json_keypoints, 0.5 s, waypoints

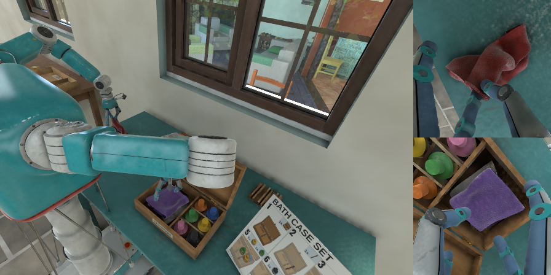R 281 -336 166, 1 1 -100, 1 100 1, 46, tips 0 -28 123, 73 0 123, 0 32 123, -73 0 123. L 447 277 129, 5 -7 -100, 51 -86 9, 0, tips 0 7 125, 76 0 122, 0 -7 128, -76 0 122. Base. Camera -80 -699 811, 67 42 -61, 59 -80 10
{"right": {"points": [280.1, -337.7, 286.1, 280.4, -369.4, 165.7, 281.2, -303.0, 166.5], "thumb": [0.0, -28.2, 123.1], "index": [72.9, 0.0, 122.8], "middle": [0.0, 31.6, 123.0], "ring": [-72.7, 0.0, 123.3]}, "left": {"points": [440.9, 285.3, 248.7, 451.9, 268.2, 130.1, 441.8, 285.4, 128.3], "thumb": [0.0, 6.7, 125.4], "index": [75.7, 0.0, 121.6], "middle": [0.0, -6.5, 127.8], "ring": [-75.5, 0.0, 121.9]}, "base": [0.0, 0.0, 0.000]}

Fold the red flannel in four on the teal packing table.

{"right": {"points": [280.1, -337.7, 286.1, 280.3, -369.4, 165.7, 281.2, -303.0, 166.5], "thumb": [0.0, -27.8, 123.0], "middle": [0.0, 31.3, 123.0], "ring": [-72.5, 0.0, 123.4]}, "left": {"points": [436.4, 280.7, 259.9, 447.2, 261.0, 141.6, 438.8, 279.0, 139.5], "thumb": [0.0, -21.2, 105.4], "index": [75.8, 0.0, 121.5], "middle": [0.0, 34.8, 95.8], "ring": [-75.5, 0.0, 121.7]}}
